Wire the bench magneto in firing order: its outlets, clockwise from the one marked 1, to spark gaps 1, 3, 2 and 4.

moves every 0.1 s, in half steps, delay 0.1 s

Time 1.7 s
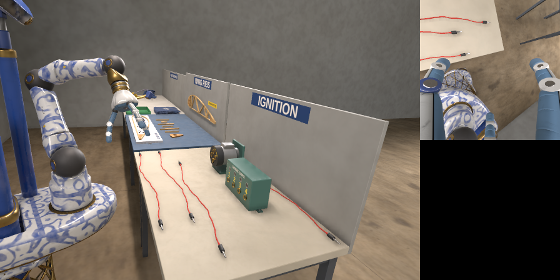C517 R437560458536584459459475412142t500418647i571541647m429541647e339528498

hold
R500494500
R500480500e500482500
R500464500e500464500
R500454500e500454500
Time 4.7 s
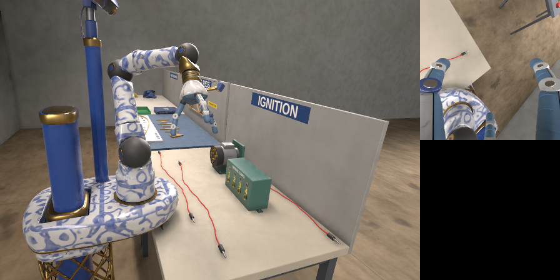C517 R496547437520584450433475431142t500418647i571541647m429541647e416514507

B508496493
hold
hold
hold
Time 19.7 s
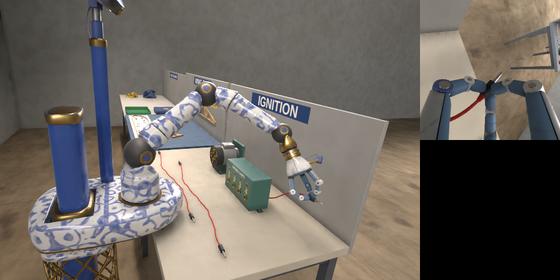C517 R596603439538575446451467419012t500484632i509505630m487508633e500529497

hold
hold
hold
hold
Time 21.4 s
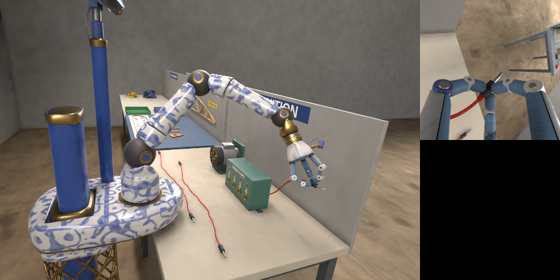C517 R591582433541578452459469414013t500484632i510506631m487508633e490515486

R473400465505488507500t500507495i499499499m507491493
R472400461505488507500t500508494i498498498m508490492
R468404458505486507500t500509494i497497498
R467406454505486507500i497498499
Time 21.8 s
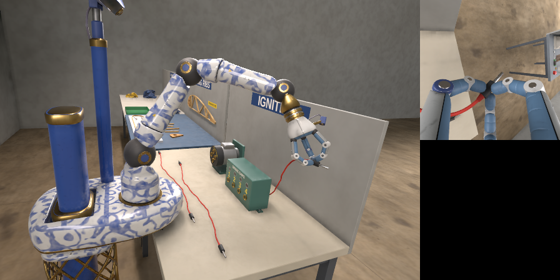C517 R584561425542581459469471410012t500484632i510505629m487508633e482507475

R463410450506488505500t500506496i502501502m506492494
R461414448504490504500i501501502m507491493
R458416443502494504500t500507495i502502502m506492493
R456420443502498502500i500501501
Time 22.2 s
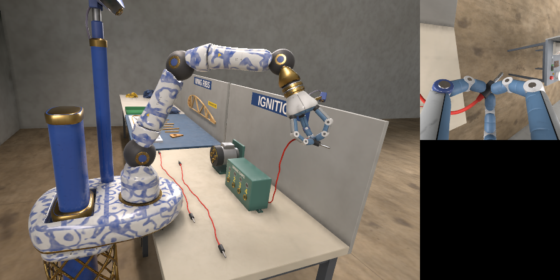C517 R575542414542584465477472407013t500484632i510505630m487508633e476503466

R454424439i501500501m506492494
R451426435
R449428432
R447434432i499499500
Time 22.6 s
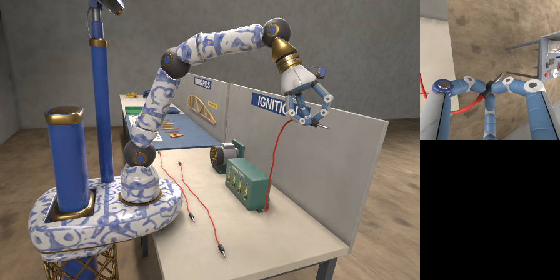C517 R564526400542584466477473406014t500484632i511505631m487508632e473502460

R449440434i499500500
R456446441
R465456452
R473468465
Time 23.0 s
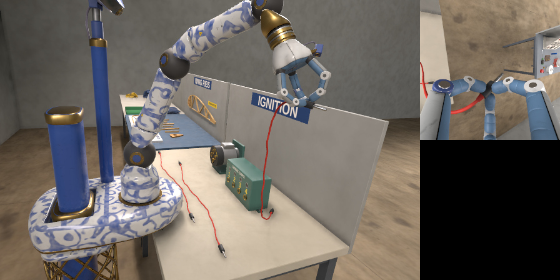C517 R554514388542584465477473406014t500484632i511506631m486508632e474502454

R486484480
R497494494
hold
hold
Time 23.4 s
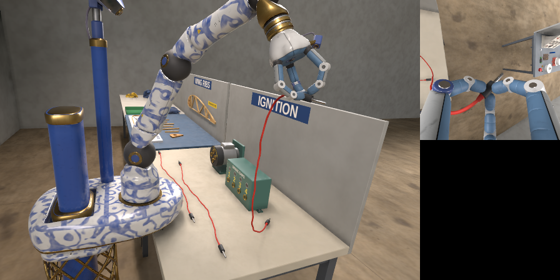C517 R553512386542584465477472407014t500484632i511506631m486508632e475503453

hold
hold
hold
hold
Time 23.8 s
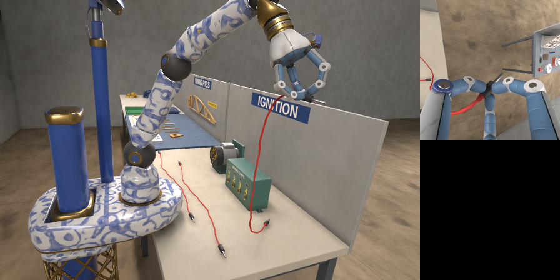C517 R553512386542584465477472407014t500484632i511506631m486508632e475503453

hold
hold
hold
B498502500
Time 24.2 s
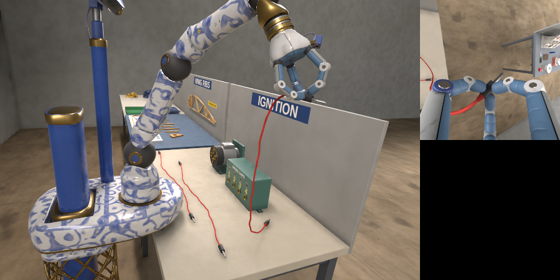C517 R553512386542584465477472407014t500484632i511506631m486508632e475503453

B494507500
B489512500
B484516500
B480520500
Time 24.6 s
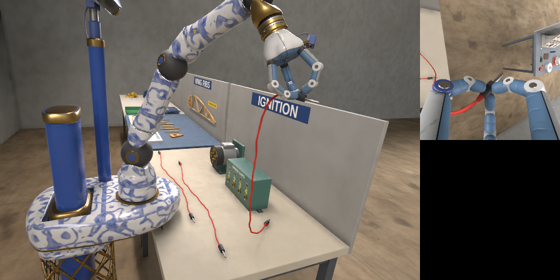C517 R547512388542584465477472407014t500484632i511506631m486508632e470503455

B477524500
B474527500
B471529500
B469532501
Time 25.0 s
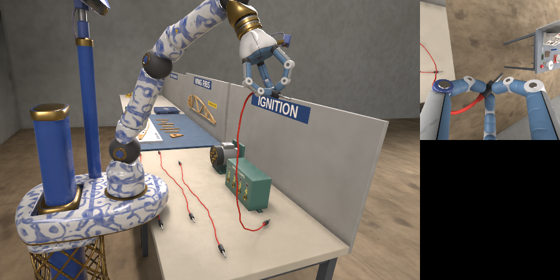C517 R533512395542584465477472407014t500484632i511506631m486508632e455503462

B467534501
B466535500
B466535500
B467535500
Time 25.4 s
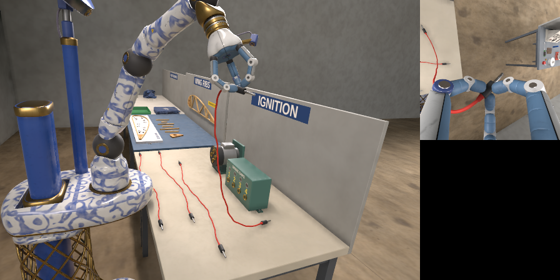C517 R513512405542584465477472407014t500484632i511506631m486508632e436503472

B468534500
B469533500
B470530500
B473527500
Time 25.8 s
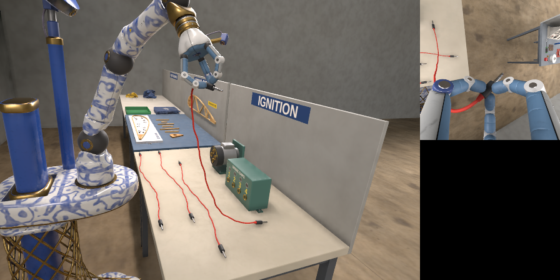C517 R496511413542583465477472407014t500484632i511506631m486508632e419503480

B476524500
B480521501
B484516501
B489512500
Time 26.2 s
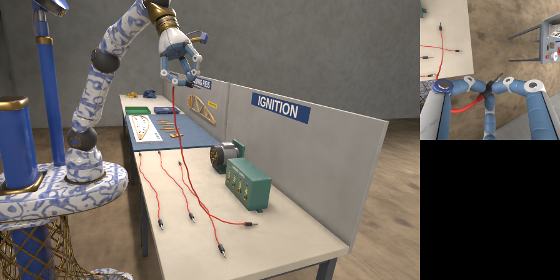C517 R484511419543583465478472407014t500484632i511506631m486508632e407503486

B494507499
hold
hold
hold
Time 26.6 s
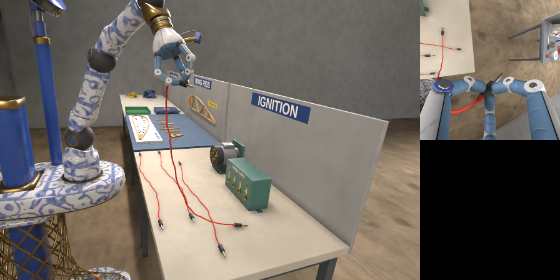C517 R482512420542584465477472407014t500484632i511506631m486508632e405503487

hold
hold
hold
hold
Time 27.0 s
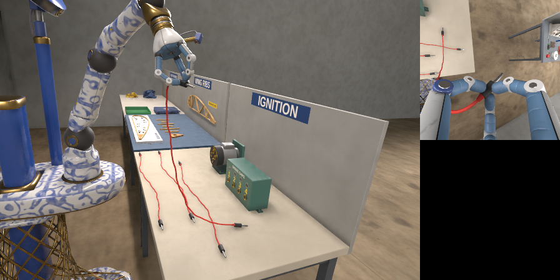C517 R482512420542584465477472407014t500484632i511506631m486508632e405503487

hold
hold
hold
Rt500506496i500499499
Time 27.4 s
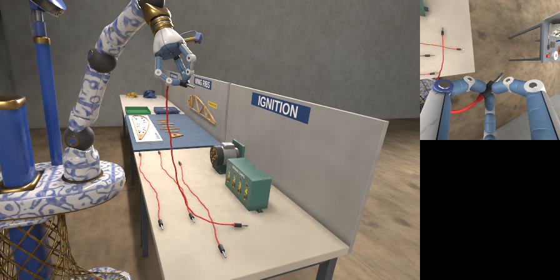C517 R482512420542584465477472407014t500484632i511506631m486508632e405503487

hold
hold
hold
hold
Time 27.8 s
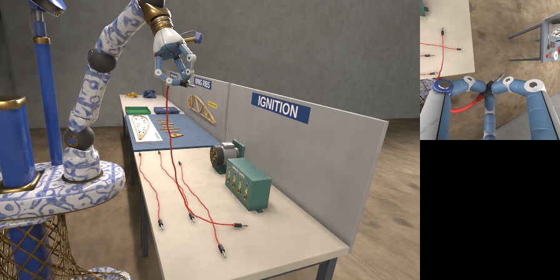C517 R482512420542584465477472407013t500484632i511505630m486508632e405503487

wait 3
R512524503
R525550507500498500500
R537570510500496500500
R543582509500496500500t500507495i498499500m508492493
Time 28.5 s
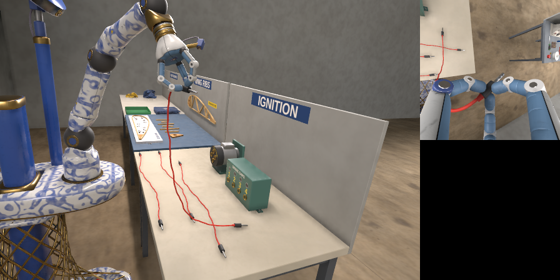C517 R486519421543584466478472406013t500484632i511505630m486508632e404502489

R547592509500492500500t500508495m509491493
R549596511500490500500t500508494i496498498m510490491
R547594511500488500500
R547594513500484500500i498499499m509490492
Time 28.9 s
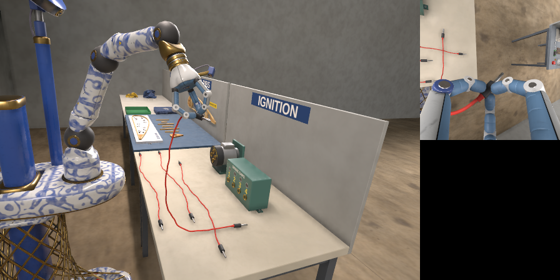C517 R497539422544584468484472405012t500484632i509504629m487508632e407504491

R546596517500484500500i499500501
R544594521500484498500
R539594528500484498500
R534590538500484500500
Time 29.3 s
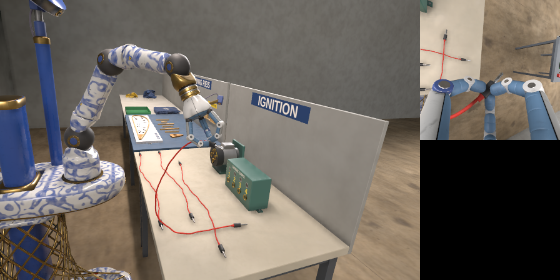C517 R507559427548584473495472404012t500484632i509505629m487508633e413506491

R529590549502484500500
R526586557502484500500i501500501m509490491
R517582566500484500500
R510574573500484500500
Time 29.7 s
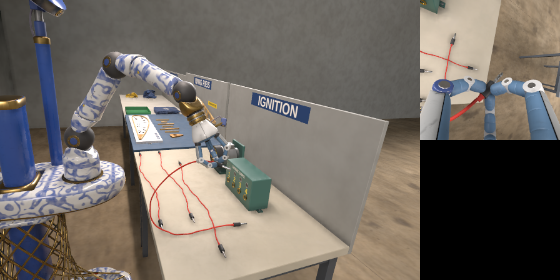C517 R514579438550584479507472404012t500484632i509505629m486508633e416508493

R504564581500484498500
R497558588500484498500t500507495i501501502m508491493
R490550593500484500500t500506496i502501502m507492494
R486544595500484500500i502501502
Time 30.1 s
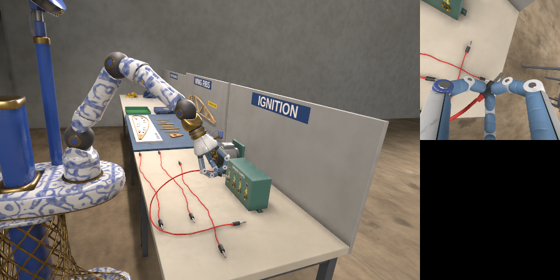C517 R515593456553583485518472406013t500484632i510505630m487508632e415507497

R482538599500484498500
R477530600500484496500
R473528600500482496500
R473526600500482496500i499500500
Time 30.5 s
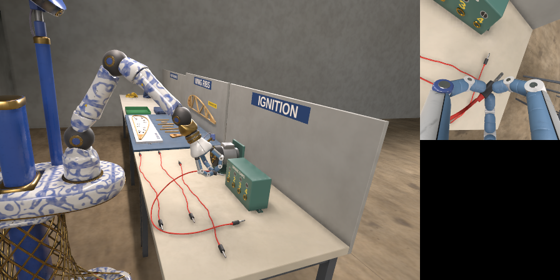C517 R511601478557582491528471409014t500484632i512506631m487508632e410505501

R473526600500484496500
R473526604502484496500
R473526602502484496500
R473526600500484496500
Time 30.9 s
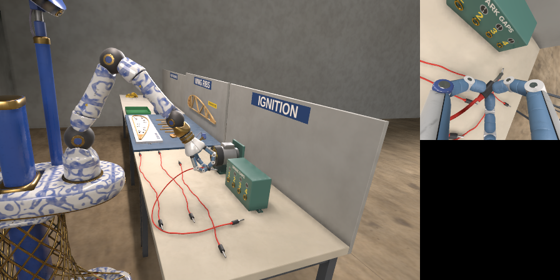C517 R505607500560580499538470413014t500484632i512506631m487508632e407504505

R473526602500484498500
R473526602500484498500
R473526600500484496500
R473526600502484496500i499499499
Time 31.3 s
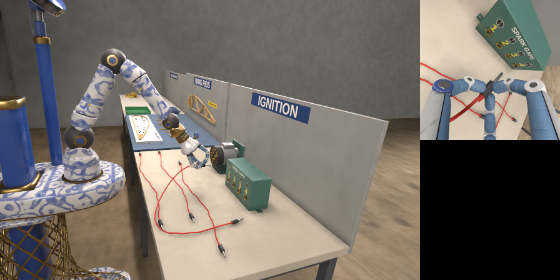C517 R500613522562578506547469418014t500484632i512506631m487508632e407505513

R473526602502484496500
R475526600502484496500
R477528600502484496500
R479528602501484494500
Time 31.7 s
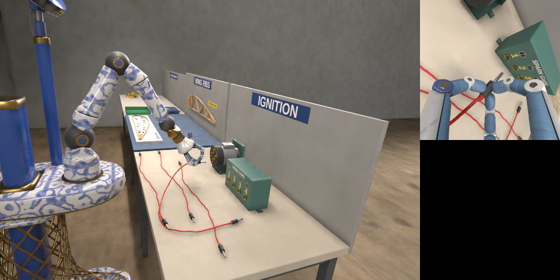C517 R495619545563577514556468424014t500484632i511506631m487508632e408509521

R483530603500484496500
R489532599502486496500
R498532596502490496500i499499500
R506534597502492496500t500507496i497499499m508491493
